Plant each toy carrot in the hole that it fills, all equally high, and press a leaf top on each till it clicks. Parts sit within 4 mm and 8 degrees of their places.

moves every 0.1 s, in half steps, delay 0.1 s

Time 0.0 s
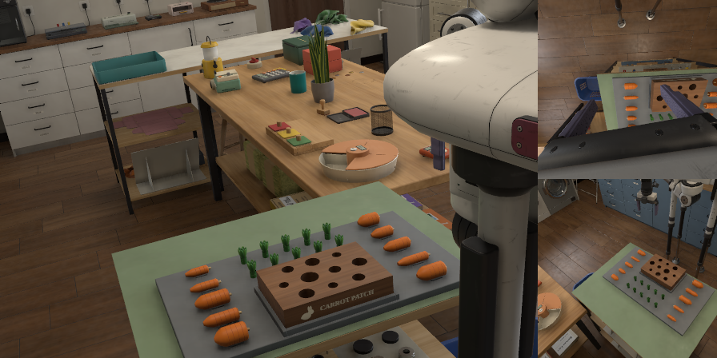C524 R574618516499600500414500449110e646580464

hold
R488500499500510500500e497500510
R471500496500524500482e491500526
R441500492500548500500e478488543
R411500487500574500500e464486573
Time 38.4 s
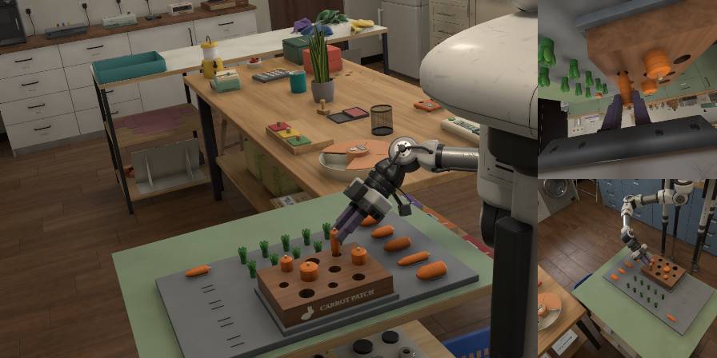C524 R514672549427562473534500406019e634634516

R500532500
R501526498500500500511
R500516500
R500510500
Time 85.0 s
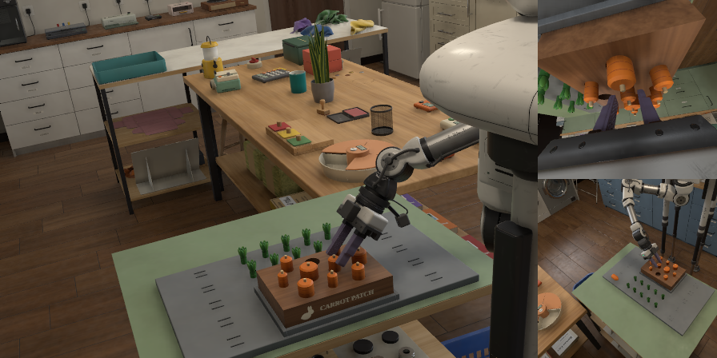C524 R512673536439576477540504408036e628596520

R527452564547440520500
R532470578558428525500
R538488587566420528500
R540498591570414529504
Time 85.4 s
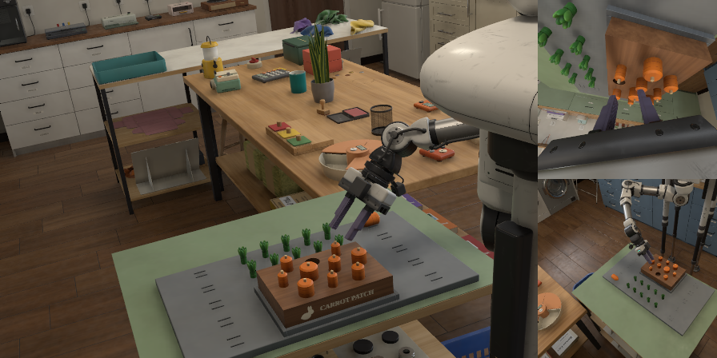C524 R518665549437574477569539440036e634609519

R542502592573412529500
R540502594574414531507
R539500593574414531500
R540500594575414530506
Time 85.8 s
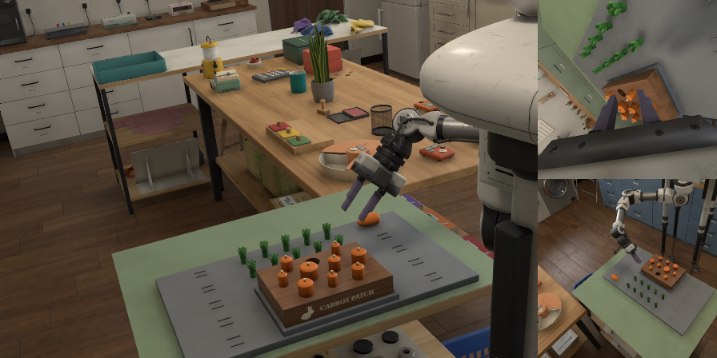C524 R527665567436573476572568513043e631624521

R540500594575414530500
R540502594576414531500
R539502593576416531500
R540504591575418530500
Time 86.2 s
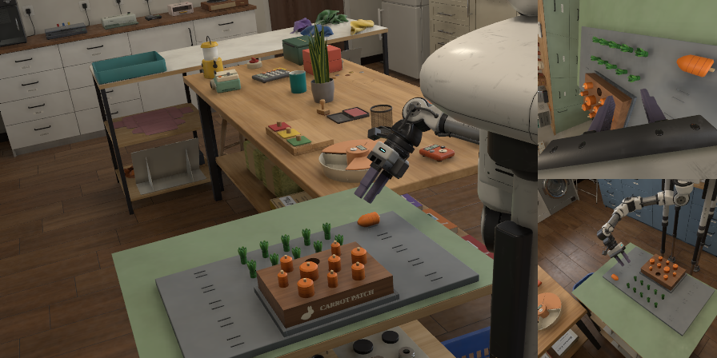C524 R536665586435572476530554579046e622631525

R537520584570424526500
R532540575562434523500
R524554559549450518500
R517552542533464512500
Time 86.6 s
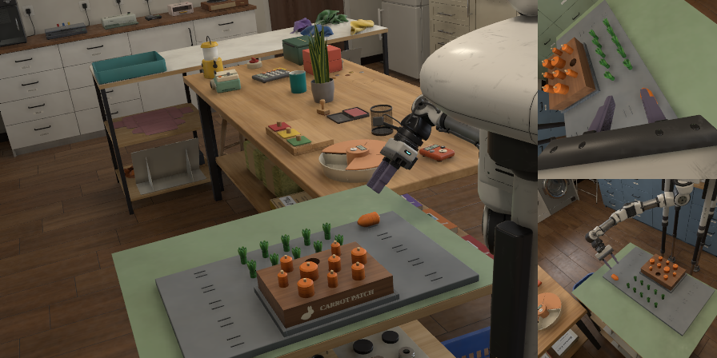C524 R543671601433571476478513597046e610634531

R508538523520480507500
R503522510
hold
R500502503501500498500
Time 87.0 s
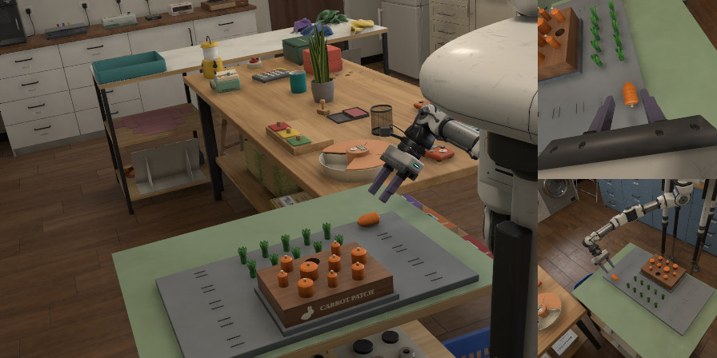C524 R545678605433570475466501594046e606635532

hold
hold
hold
R494510498
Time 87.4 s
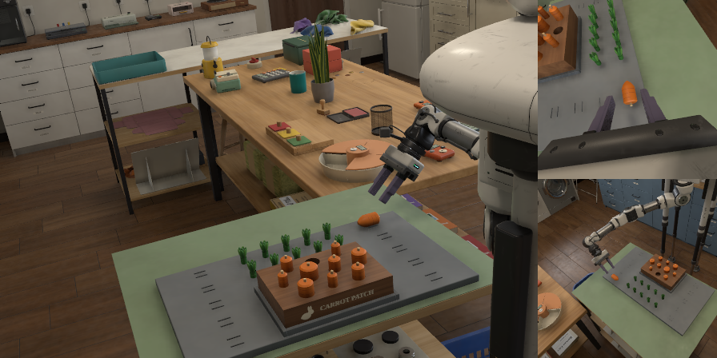C524 R545678606434571476466500594046e606635532

R488524496
R483542493
R482550494
R488552496
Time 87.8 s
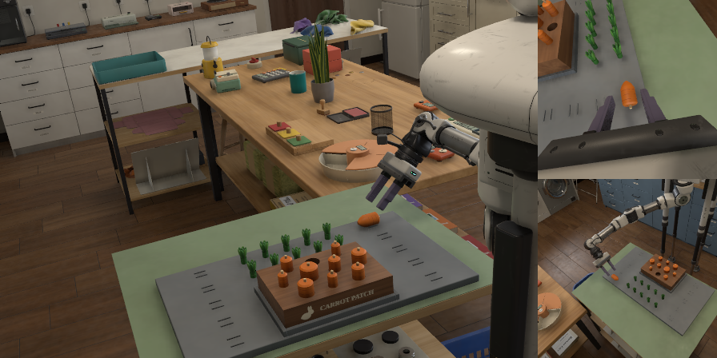C524 R542685605434571476466500594046e605638532

R496546499
R500532500
R500520500500500500480
R500508500
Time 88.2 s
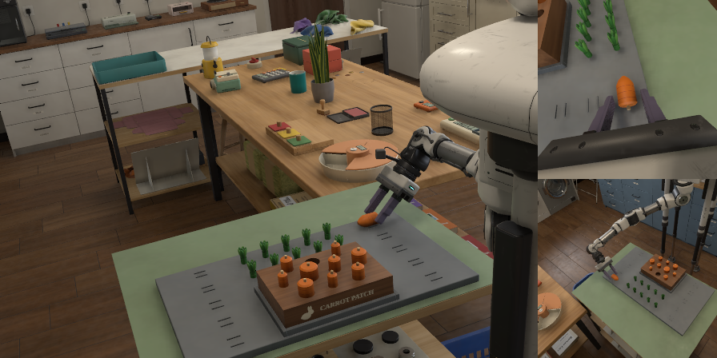C524 R541692604434571476466500594046e603641532

R500506500
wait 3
R500500500500500500493
R500500500500500500504
hold
hold
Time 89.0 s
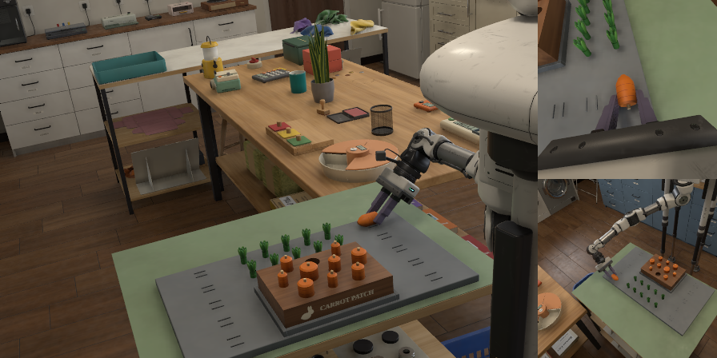C524 R541693604434571476466500594031e603642532

R500484500
R500464500
R498432496498504499500
R494410488491510496500
R483398473476524492500
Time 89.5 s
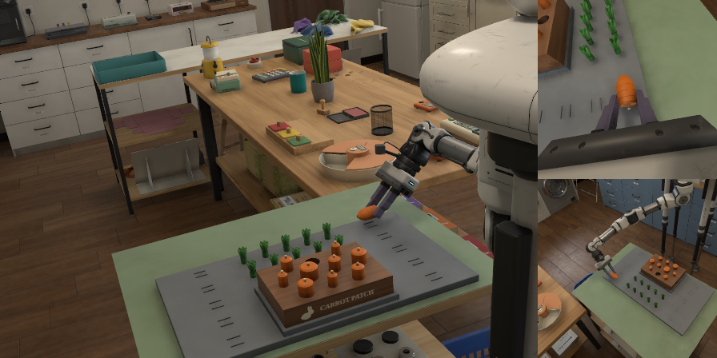C524 R541683604434571476468501595031e607637531

R472402457459538485500
R458430439442554478500
R448460425428568473500
R444486414420578467500e537480487
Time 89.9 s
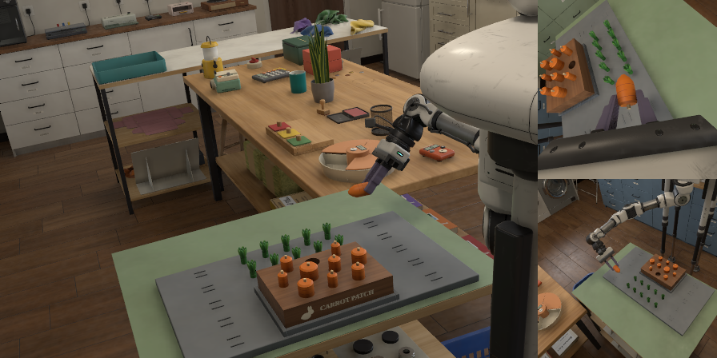C524 R535666595435571474498533594031e614632529

R443494412417582464500e533476489
R442500410417582461500e523474492
R442502410418582460500
R440500412419582458500
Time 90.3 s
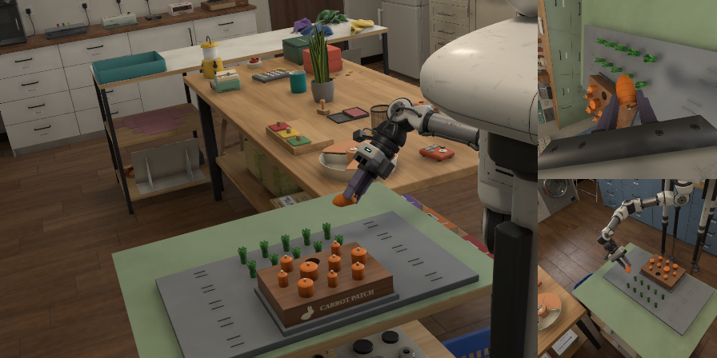C524 R523665577437571468554569548031e620627528

R442500413420582457500
R442498413421582455500
R442500413423582453500
R445500416427578454500
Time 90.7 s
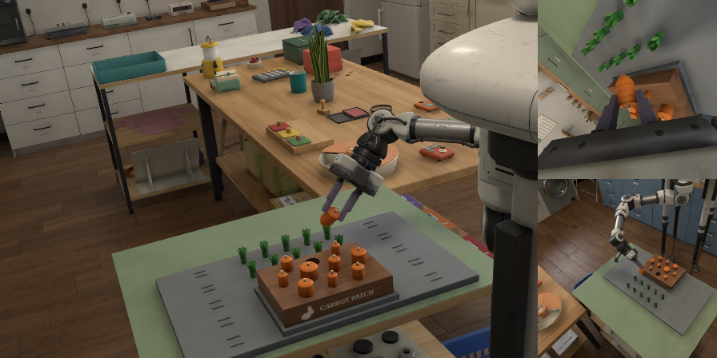C524 R511665560440571464580553472031e619616529

R449504423432572458500
R459510438446560465500
R471514454460544473500
R484512474476526485500
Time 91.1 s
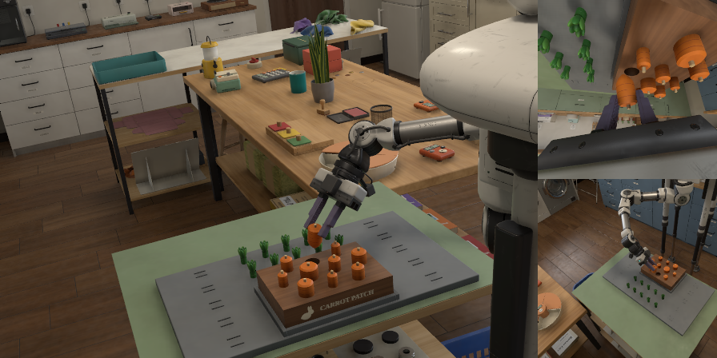C524 R501666545442571460564509423031e615607530

R493508490489512492500
R497504498
hold
R500500500
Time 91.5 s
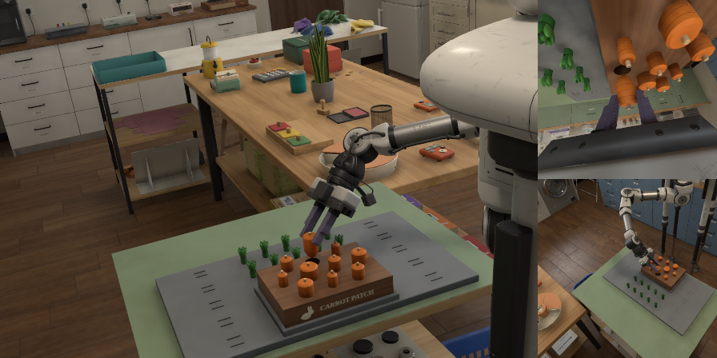C524 R499668543442571459557500418031e614606530

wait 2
R500504500499500502500
R500512500
R500520500
R500526500
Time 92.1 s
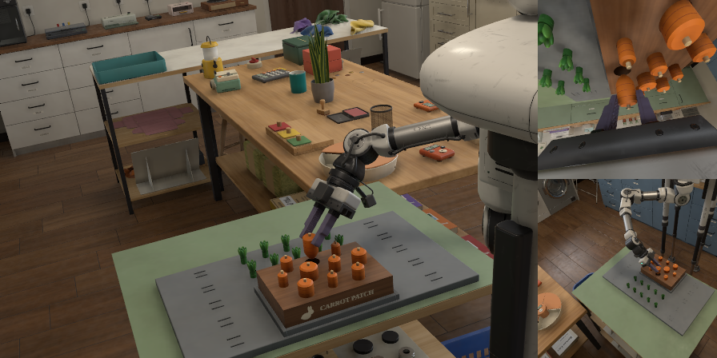C524 R499669543442570459557500418031e614607531

R500528500
R500528500
R500524500
R500522500498500499511
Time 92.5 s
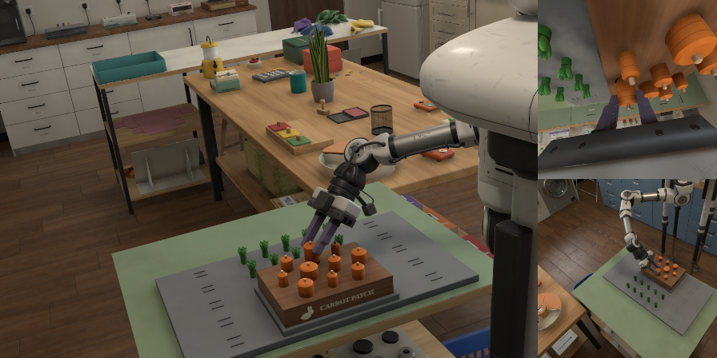C524 R499675543442570459558500418031e613610531

R500514500
R500508500
hold
hold
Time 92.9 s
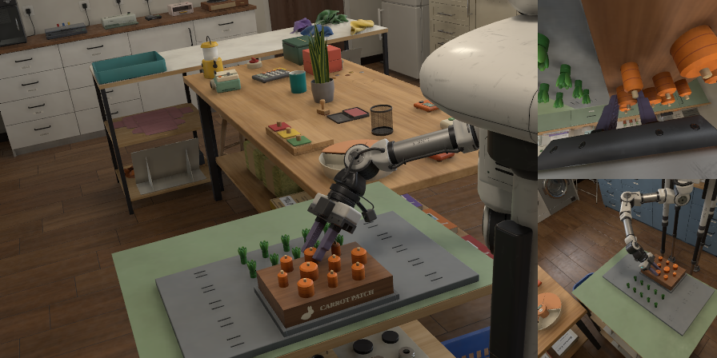C524 R499677543442570458558499418035e613611531

hold
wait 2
R500488500
R500474500502500501500
R499458504507496500500
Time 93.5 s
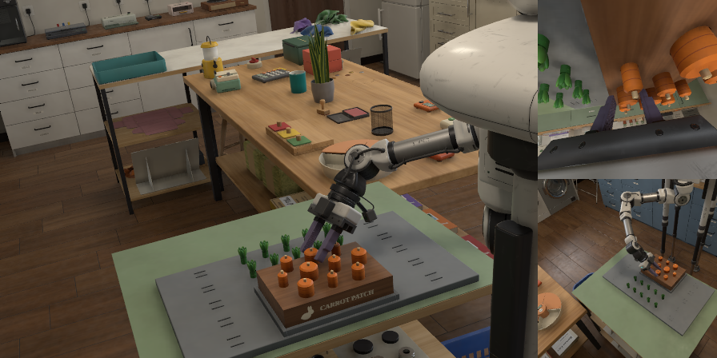C524 R499676543442570459557499418042e613610531

R497452510514488498495
R490462527536468494500
R484478543558446492492
R480494555569426486500
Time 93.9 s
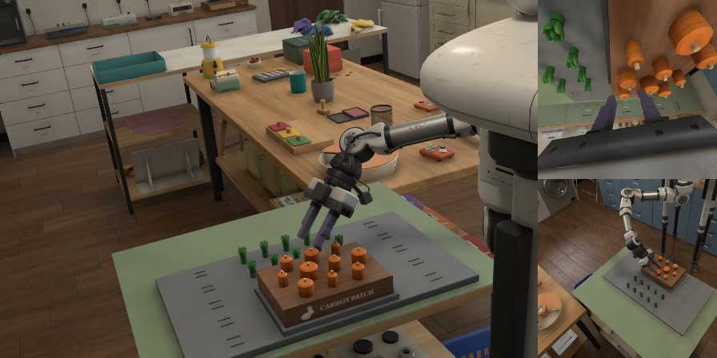C524 R498668547449578464569511428034e607601532

R479506559570416482500
R480528562565410476500
R480552562558408471500
R483564557548412468500
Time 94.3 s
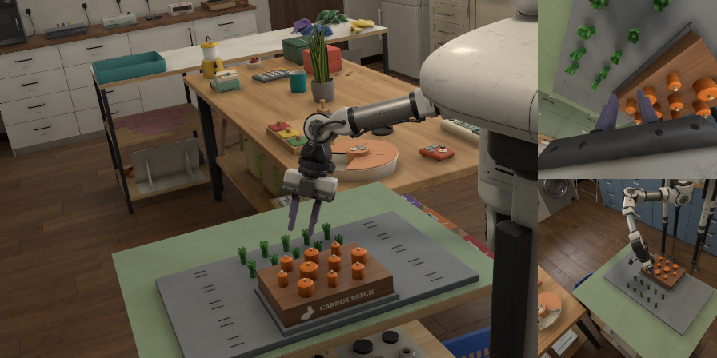C524 R494671558478596483597520487034e587595536

R485560548537426470500
R490542530521452478500
R497524515511478488500
hold
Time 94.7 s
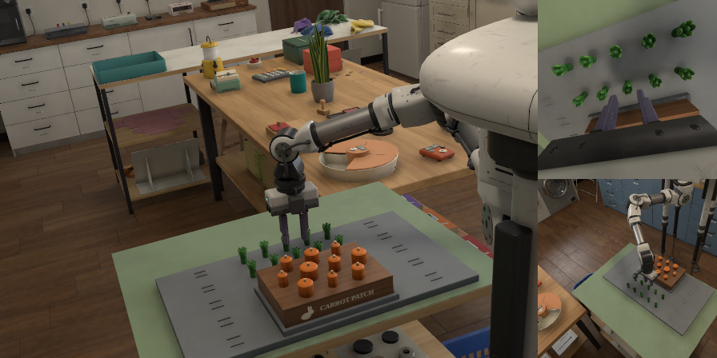C524 R491681566499600499594501533034e574597537

R502504501
R500502500500500500500
hold
hold
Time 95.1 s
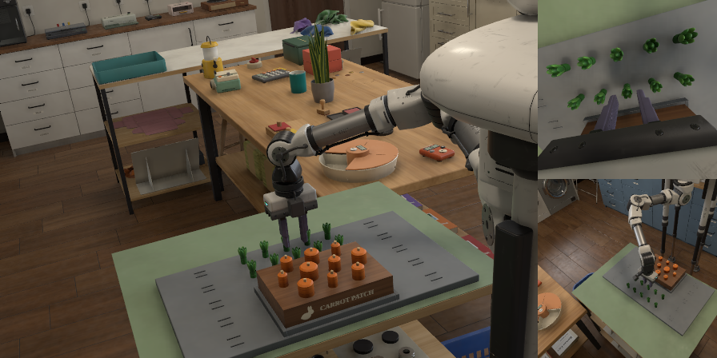C524 R492682567500600500594500534034e573597537

hold
R500512497
R500528497
R500542497
R500544500
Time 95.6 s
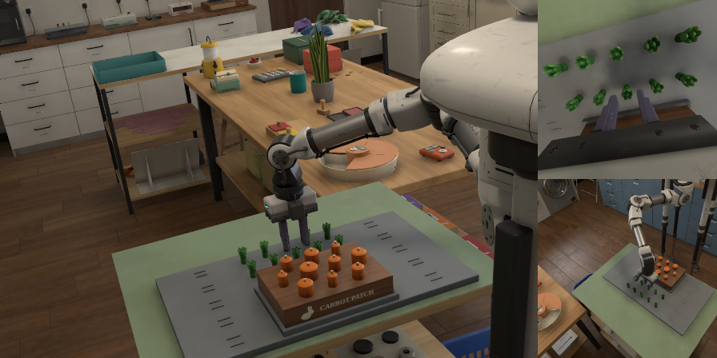C524 R492685566500600500594500534034e573600537

R500536500
R500524500500500500482
hold
R500506500
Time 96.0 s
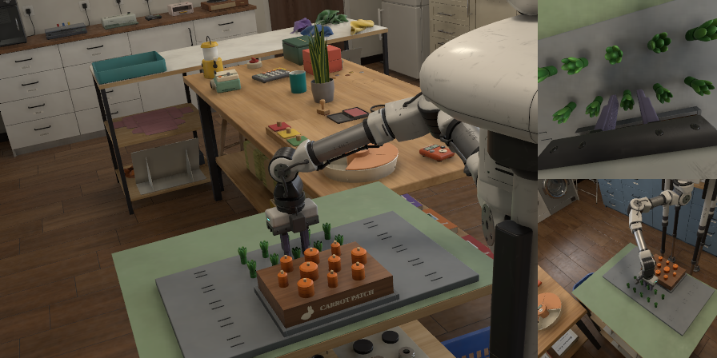C524 R492692566500600500594500534034e572603538

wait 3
R500502500500500500493
hold
R500502500500500500504
hold
hold
R500488500
R501468498
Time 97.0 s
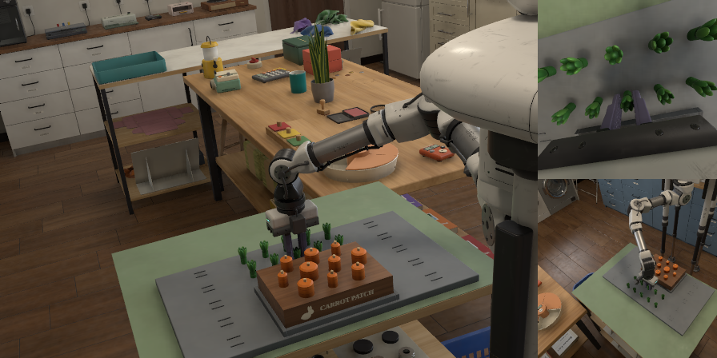C524 R491692566500600500594500534020e572602538

R507436490
R517410477
R538398451
R557404422e581438480
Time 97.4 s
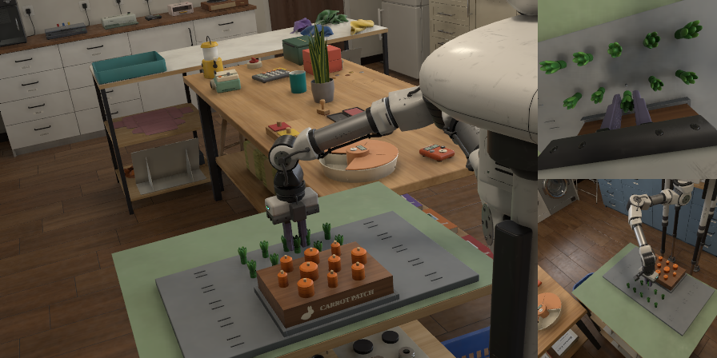C524 R494678563500600500594500534020e578592535

R572432401e599472483
R577460395e601502487
R579484395e592502483
R577496395e588520485
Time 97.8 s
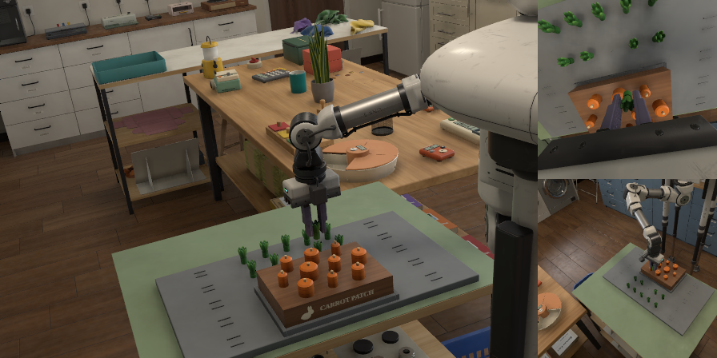C524 R508665544499600501594500534020e598588532

R572504401e576520484
R561510416
R541508443
R520506470
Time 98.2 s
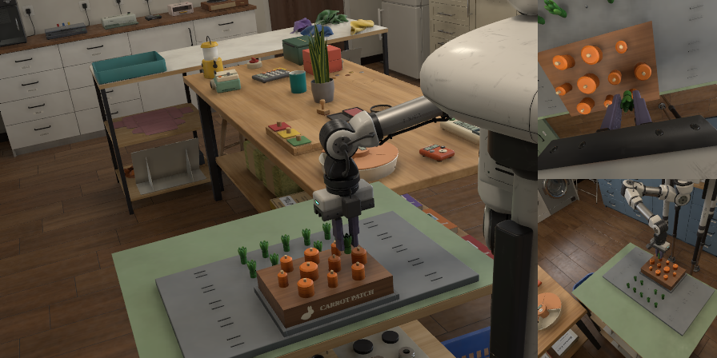C524 R521666526500600501594500534020e611589528

R507502490
hold
hold
hold
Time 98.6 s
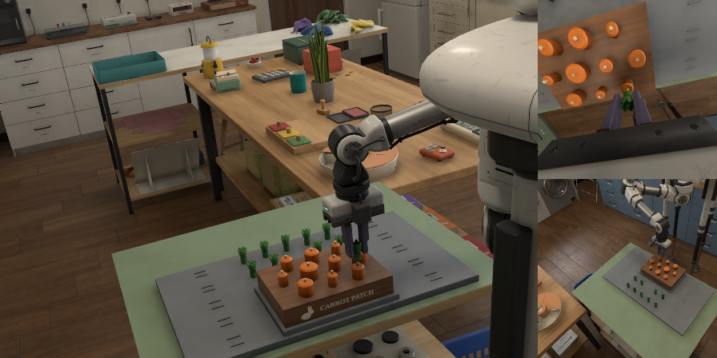C524 R523667524500600500594500534020e611589528

hold
R499504502
R500508503
R500514503
R500516503
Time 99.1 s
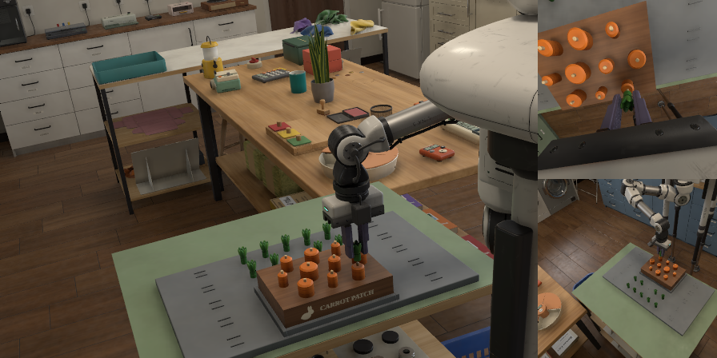C524 R523668524500600500594500534020e611590528

R502516501
R502514501
R500510500
R500506500
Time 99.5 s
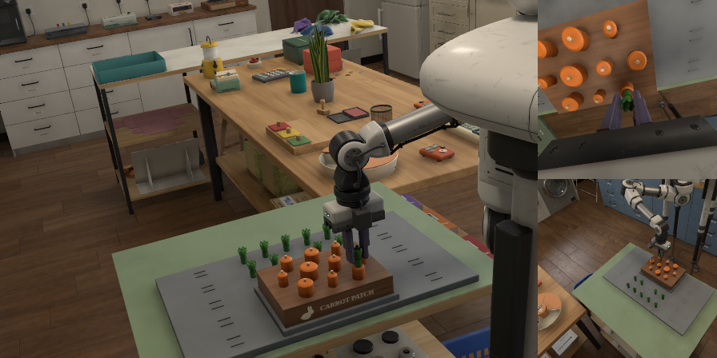C524 R523671524500600500594500534020e611591529

hold
R502504501498500499500
hold
hold
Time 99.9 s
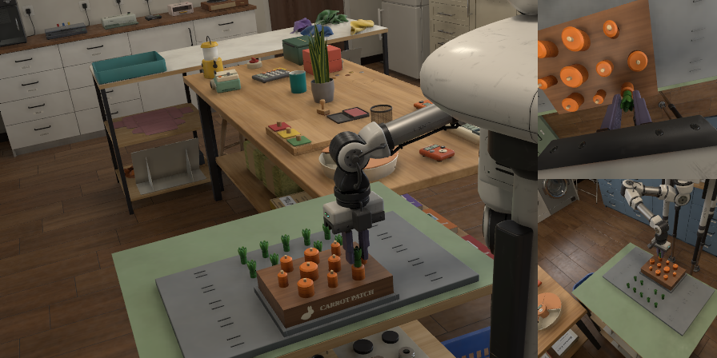C524 R522671524500600500594500534020e611592529

hold
R503502500500500500512
R503500500
hold
R500500500
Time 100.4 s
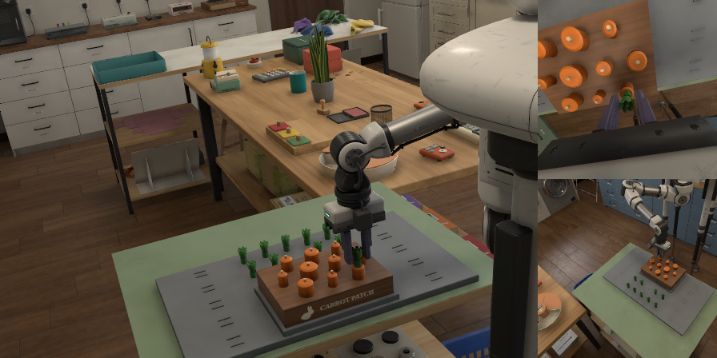C524 R523671524499600500594501534032e612592528

hold
R498496503
R494494515
R486488532
R474482566
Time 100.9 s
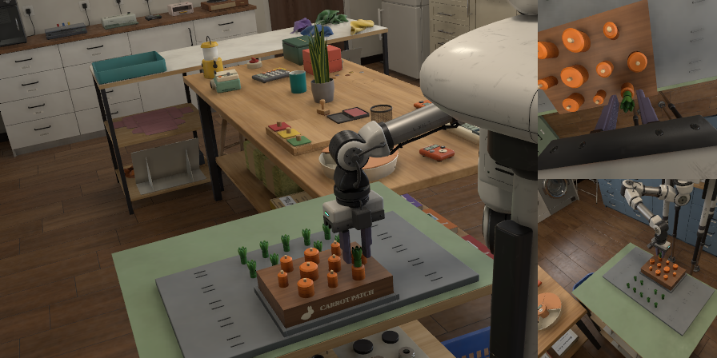C524 R522670526500600500594500534032e610591529

R462480593
R454490610
R453506615
R455534616
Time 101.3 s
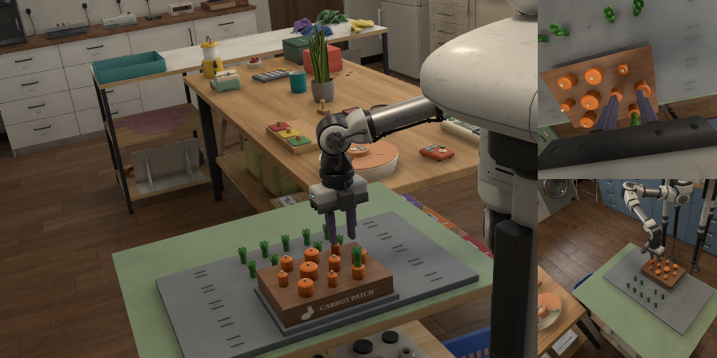C524 R515667545500600499594501534032e602594533

R455558613503500500500
R459570601
R466562584
R479542552
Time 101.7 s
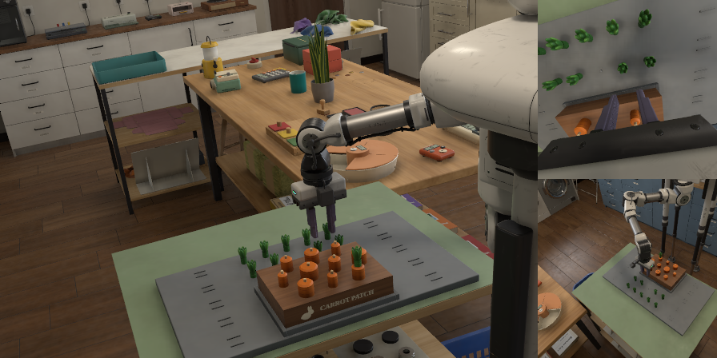C524 R506678566500600499594500534032e589604537

R490522525
R498508506
hold
R500502500
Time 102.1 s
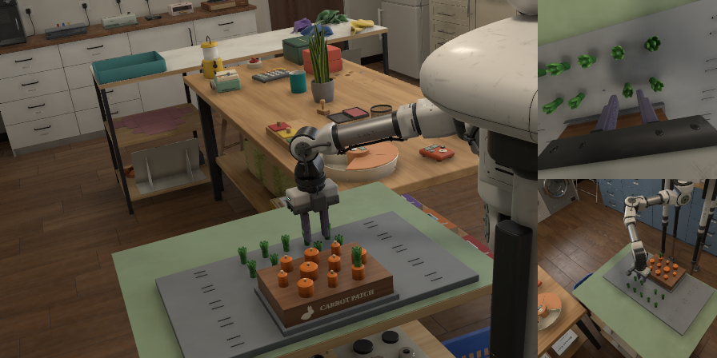C524 R504682571500600500594500534032e587606538

hold
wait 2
R500512500
R502526501
R502540501
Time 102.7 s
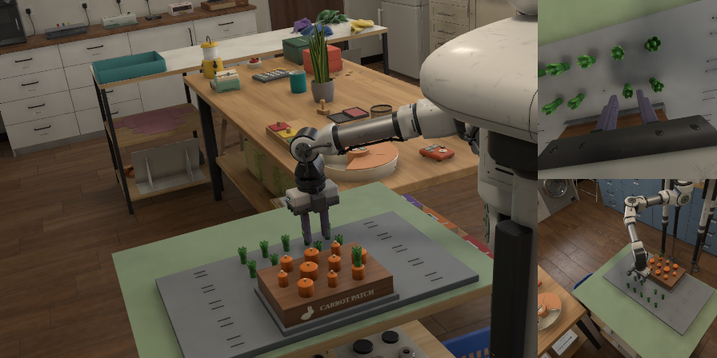C524 R504684571500600500594500534032e587607538

R500542500
R498534499
R500522500500500500484
R500512500
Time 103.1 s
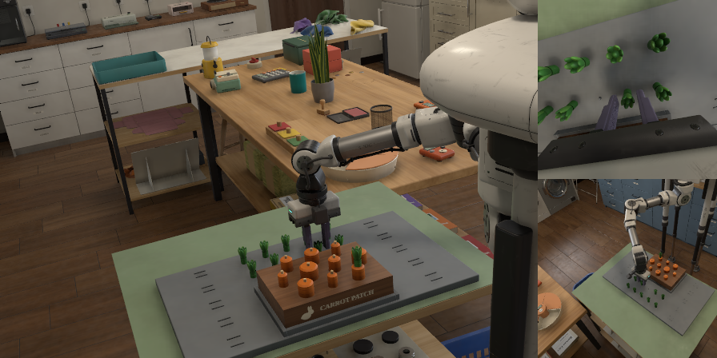C524 R504691571500600500594500534032e586610538

R500506500
hold
R502500501500500500492
hold
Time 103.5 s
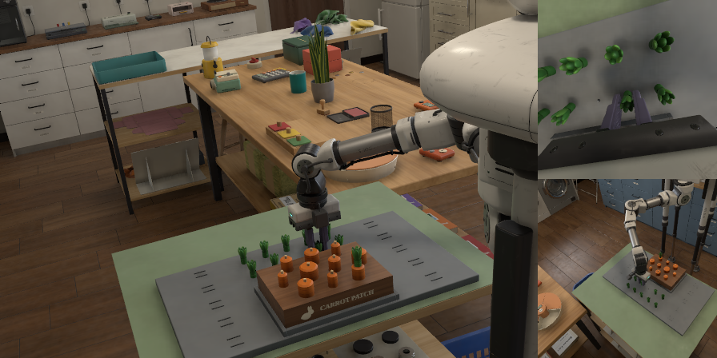C524 R504692571500600500594500534021e586611538

hold
R500500500500500500504
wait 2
R500486500
R501466498
R501434488
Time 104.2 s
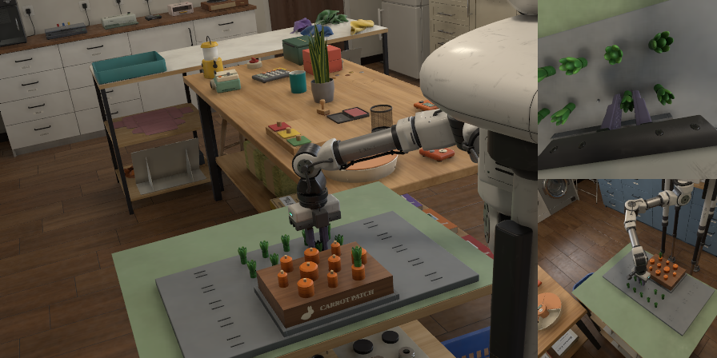C524 R504691571500600500594500534020e587609538

R503412472
R505400439
R510404405e539442484
R513430381
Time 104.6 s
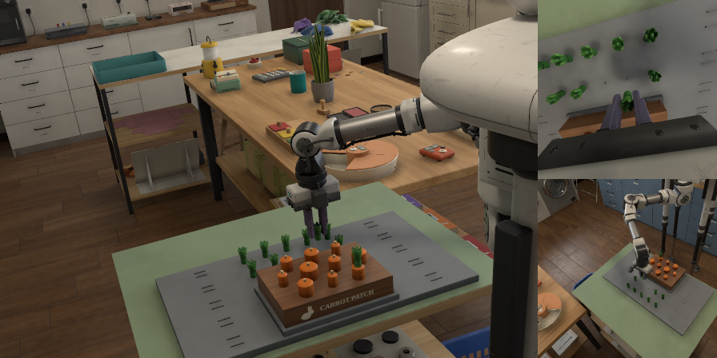C524 R505673563500600500594500534020e592598536

R514460372
R513484371
R512496372
R511506379
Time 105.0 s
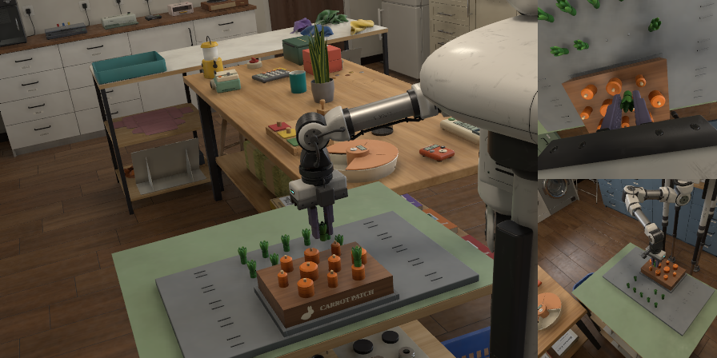C524 R508665538500600501594500535020e597591533

R511508394
R506508430
R503506465
R501504488
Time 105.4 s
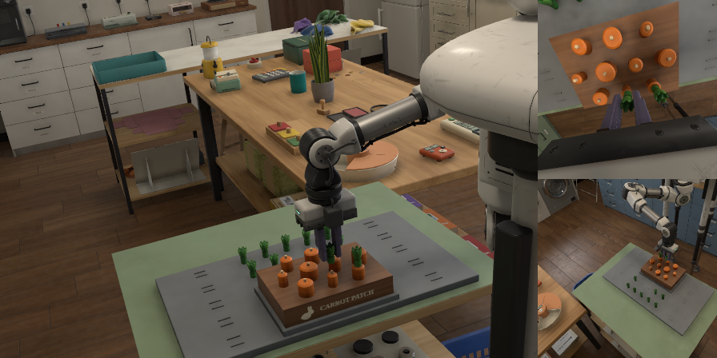C524 R509666520500600501594500535020e597589532

hold
hold
hold
hold
R498504499
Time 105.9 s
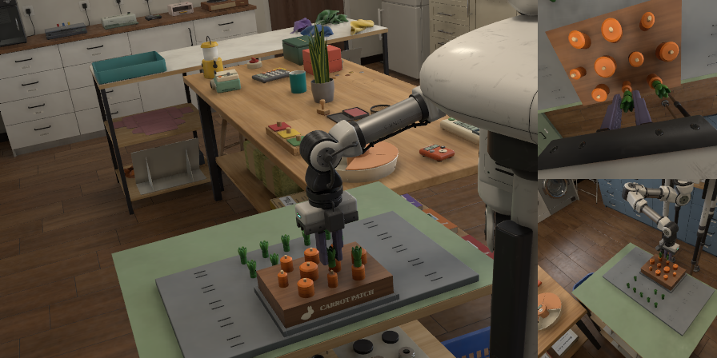C524 R509667519500600500594500535020e597589532

R497508498
R497514498
R498518499
R500518500
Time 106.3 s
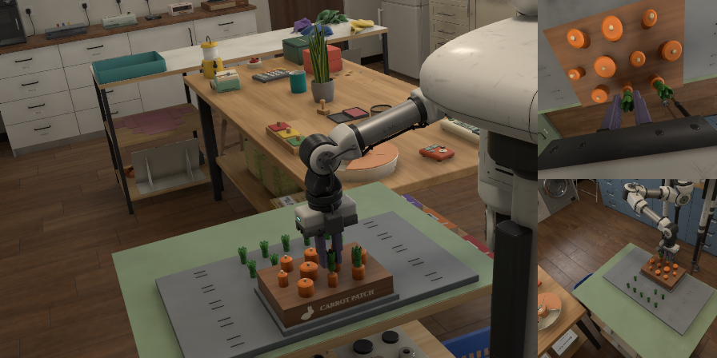C524 R509669519500600500594500534020e596590533

R500514500
R500510500
R500506500
hold
